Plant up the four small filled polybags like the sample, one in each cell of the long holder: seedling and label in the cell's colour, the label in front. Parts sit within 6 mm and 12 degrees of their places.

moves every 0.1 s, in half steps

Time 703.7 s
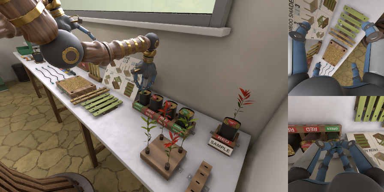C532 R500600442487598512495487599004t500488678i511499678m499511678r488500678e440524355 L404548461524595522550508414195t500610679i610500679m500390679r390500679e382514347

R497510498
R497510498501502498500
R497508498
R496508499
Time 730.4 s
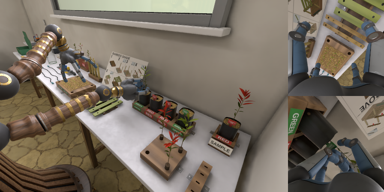C532 R504602445576520562515402513000t500534614i519500679m500493639r480500679e382582323 L391592478524595522549508413195t500610679i610500679m500390679r390500679e368559364

Rt500500506
Rt500500506
Rt500500507
Rm500492489
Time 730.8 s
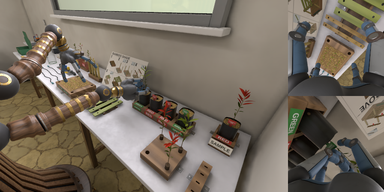C532 R504602445576520562515402513000t500535615i519500679m500494640r480500679e382582323 L391592478524595522549508413195t500610679i610500679m500390679r390500679e368559364

Rt500499506m500492489
Rt500499505e509502494
hold
Rt500499506m500492489e514502491
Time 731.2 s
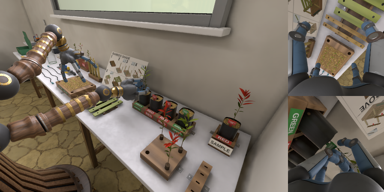C532 R503602445576520562515402513000t500535615i519500679m500493639r480500679e383583322 L391592478524595522549508413195t500610679i610500679m500390679r390500679e368559364

Rm500492489
Re516502492
Rm500492489
Rt500500507m500492489e516502492
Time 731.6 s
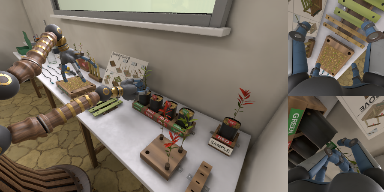C532 R503602445576520562515402513000t500535615i519500679m500493639r480500679e385583320 L391592478524595522549508413195t500610679i610500679m500390679r390500679e368559364

hold
Rt500499505m500492488e514500491
Rt500499505
R488494493
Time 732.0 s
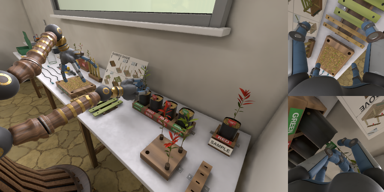C532 R503602445575520562515402513000t500534615i519500679m500493640r480500679e387583318 L391592478524595522549508413195t500610679i610500679m500390679r390500679e368559364

R477488480t500500506e486498479
R462480471
R451474462t500500507
R453472449
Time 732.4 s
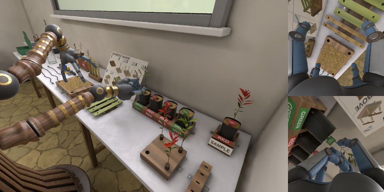C532 R496598439575521562516402514000t500535615i519500679m500493639r480500679e381582312 L391592478524595522549508413195t500610679i610500679m500390679r390500679e368559364

R462472438506496499500
R477476425510492500500
R488480413513488500500t500499505
R496486406517486498500
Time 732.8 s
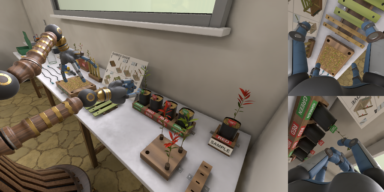C532 R490593424572517567516402509000t500535615i520500679m500493640r480500679e374578295 L391592478524595522549508413195t500610679i610500679m500390679r390500679e368559364

R499492399517486498500
R500498394515488497500t500499506
R500502397512490497500t500500507
R502512398510490497500
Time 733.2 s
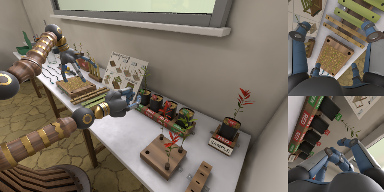C532 R491592401565509575514401500000t500535615i520500679m500493639r480500679e377569271 L391592478524595522549508413195t500610679i610500679m500390679r390500679e368559364

R504520400507492498500
R509526402504496498500
R514530405498498499500
R517534408494500498500t500499506
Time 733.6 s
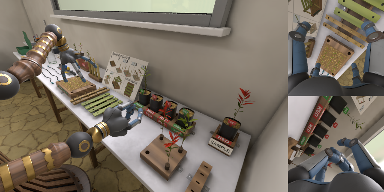C532 R493598380562507578513401498000t500535615i520500679m500493640r480500679e379560255 L391592478524595522549508413195t500610679i610500679m500390679r390500679e368559364

R523538410490502500500t500499505
R530542415487502500500
R538546421484504501500t500499506
R546544432484506501500t500500507
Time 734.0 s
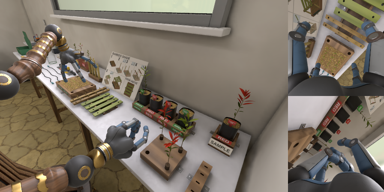C532 R500607361563514577513401507000t500535615i520500679m500493639r480500679e383553247 L391592478524595522549508413195t500610679i610500679m500390679r390500679e368559364

R554540448486508499500
R553532473488508499500
R540518500493506500500
R525506514
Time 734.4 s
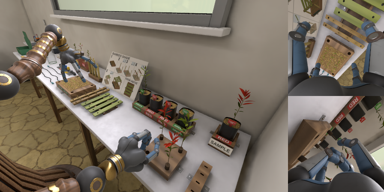C532 R512615354566520573513402514000t500535615i520500679m500493639r480500679e390555247 L391592478524595522549508413195t500610679i610500679m500390679r390500679e368559364

R509500512497502500500t500499506
Rt500499505
hold
Rt500499506
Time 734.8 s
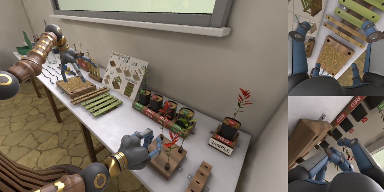C532 R513615356566521572514402516000t500535615i520500679m500493639r480500679e391556248 L391592478524595522549508413195t500610679i610500679m500390679r390500679e368559364

R504496505t500499504m500496494
R518496519t500499505
R529498532t500499506
R532498534t500500507
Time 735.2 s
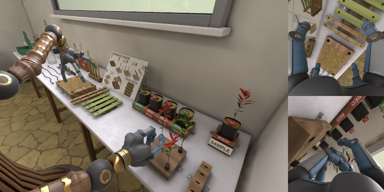C532 R517615359566521572514402516000t500534615i520500679m500493639r480500679e396557250 L391592478524595522549508413195t500610679i610500679m500390679r390500679e368559364

R526498532t500500506
R519496525t500499503m500496494
R514496518
R509496512
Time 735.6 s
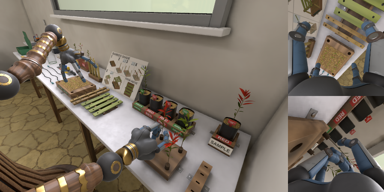C532 R522615365566521572514402515000t500534615i520500679m500493639r480500679e401560253 L391592478524595522549508413195t500610679i610500679m500390679r390500679e368559364

R504498505
Rt500499504
Rt500499505
Rt500500506
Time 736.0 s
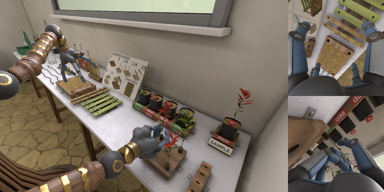C532 R523615366566521572514402516000t500534614i520500679m500493639r480500679e402560254 L391592478524595522549508413195t500610679i610500679m500390679r390500679e368559364

Rt500500507m500496494
Rt500500506i497500500r503500500
Rt500499503m500496494
Ri497500500r503500500
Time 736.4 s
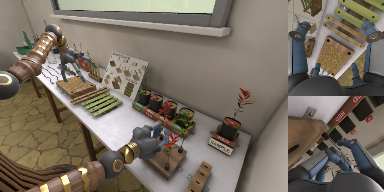C532 R523615366566521572514402516000t500535615i517500679m500493640r482500679e402560254 L391592478524595522549508413195t500610679i610500679m500390679r390500679e368559364

Rt500498503i497500500r503500500
Rt500499504i497500500r503500500
Ri497500500r503500500
Rt500500505i496500499r503500499
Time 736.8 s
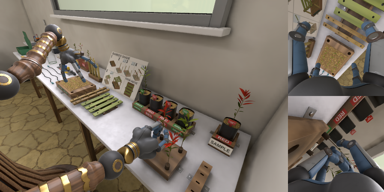C532 R523615366566521572514402516000t500534614i514500679m500493639r485500679e402560254 L391592478524595522549508413195t500610679i610500679m500390679r390500679e368559364

Rt500500506i495500498r504500499
Rt500500507i495500498r504500499
Rt500499506i495500498r504500499
Rt500498503i495500498r505500498
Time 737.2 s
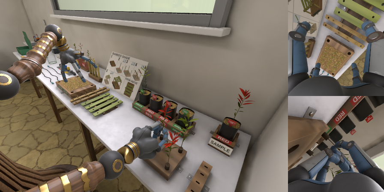C532 R523615366566521572514402516000t500535615i509500678m500494640r489500678e402560254 L391592478524595522549508413195t500610679i610500679m500390679r390500679e368559364

Ri495500498r506500498
Ri494500497r506499497
R497494500r507499496
R497484500i493500496r507499496
R497474500t500500505r507500496
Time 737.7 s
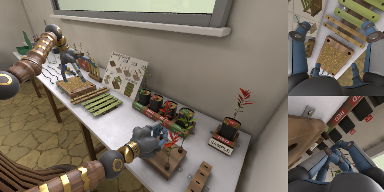C532 R523614366566521572514402515000t500534614i509500678m500493639r490500678e402560253 L391592478524595522549508413195t500610679i610500679m500390679r390500679e368559364

R498466499t500500506
R494460505
R485462513497502500500
R475462526492506501500
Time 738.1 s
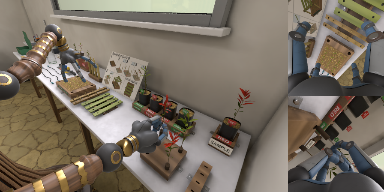C532 R522606367567522571514402516000t500535615i509500678m500493640r490500678e402557250 L391592478524595522549508413195t500610679i610500679m500390679r390500679e368559364

R470456543486508499500
R471446558481510498500e506510512
R475440569478512499500
R480434575478512499500
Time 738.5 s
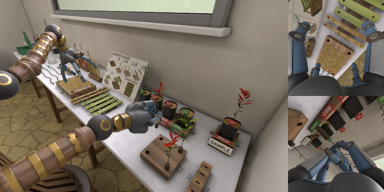C532 R517596379572530563515405528000t500535615i509500678m500493640r490500678e403560253 L391592478524594522549508413195t500610679i610500679m500390679r390500679e368559364

R485434582482510501500
R494438584487508500500
R501442584497504500500
R507444586506498499500e539538575
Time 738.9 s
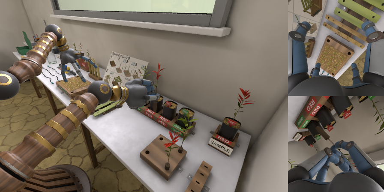C532 R516583397575536556518408536000t500535615i509500678m500493639r490500678e412568267 L391592478524595522549508413195t500610679i610500679m500390679r390500679e368559364

R511450588513492500500e537530571
R515460589520490500500e528526569
R518470592524488498500
R516486585524486498500
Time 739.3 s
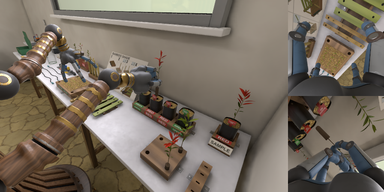C532 R519574417570529565516405525000t500535615i509500678m500493640r490500678e419574283 L391592478524594522549508413195t500610679i610500679m500390679r390500679e368559364

R512504570520488500500
R508516546514492498500
R501522521
R498518503
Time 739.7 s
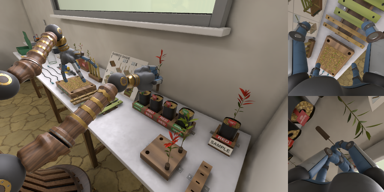C532 R521576429566522572514402516000t500535615i509500678m500493639r490500678e420577291 L391592478524595522549508413195t500610679i610500679m500390679r390500679e368559364

R497510498503500500500
hold
hold
R497498500
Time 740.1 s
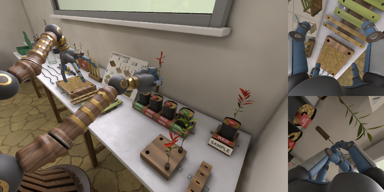C532 R521578428566521572514402515000t500535615i509500678m500493640r490500678e419577291 L391592478524595522549508413195t500610679i610500679m500390679r390500679e368559364

R497502500
R497512500498500499500
R498524499
R497532500498500499500
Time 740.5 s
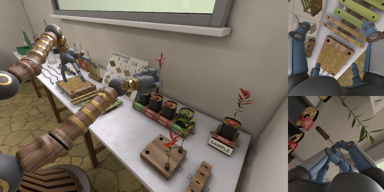C532 R522581428566521572514402516000t500535615i509500678m500493639r490500678e418578291 L391592478524595522549508413195t500610679i610500679m500390679r390500679e368559364

R496532499
R496528499498500499500
R497522500
R497518500
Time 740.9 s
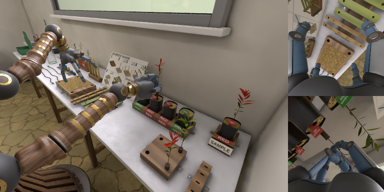C532 R521588428567521572513402517000t500535615i509500678m500493640r490500678e416578292 L391592478524595522549508413195t500610679i610500679m500390679r390500679e368559364

R497514500
R496514499
R496518499
R497526500
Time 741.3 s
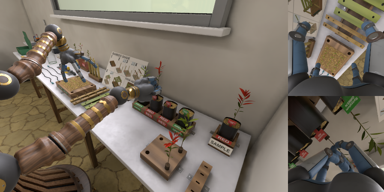C532 R521592428567521572513402517000t500535615i509500678m500493640r490500678e415578292 L391592478524595522549508413195t500610679i610500679m500390679r390500679e368559364

R497530500
R498530499
R496528499
R496524499
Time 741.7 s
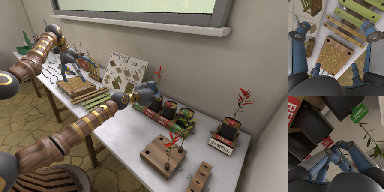C532 R521599429566521572513402517000t500535615i509500678m500493640r490500678e413579294 L391592478524595522549508413195t500610679i610500679m500390679r390500679e368559364

R498516499
R497510500
hold
hold
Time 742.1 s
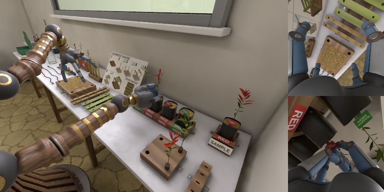C532 R522602428567521572513402517000t500535615i509500678m500493640r490500678e412579295 L391592478524595522549508413195t500610679i610500679m500390679r390500679e368559364

hold
Rt500499505i503500501r497500501
hold
Rt500499506i503500500r497500500
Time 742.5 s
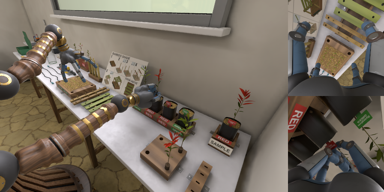C532 R522602428567521572513402517000t500535615i511500678m500493639r488500679e412579295 L391592478524595522549508413195t500610679i610500679m500390679r390500679e368559364

Ri503500500r497500500
Rt500499503i503500500r497500500
Ri503500500r497500500
Ri503500500r497500500
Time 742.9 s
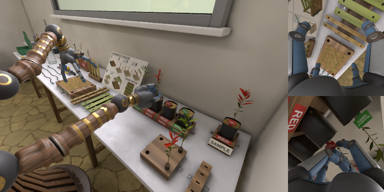C532 R522602428567521572513402517000t500534615i514500678m500493639r485500678e412579295 L391592478524595522549508413195t500610679i610500679m500390679r390500679e368559364

Ri503500500r497500500
Rt500499504i504500500r497500500
Rt500499505i504500501r497500500
Rt500500506
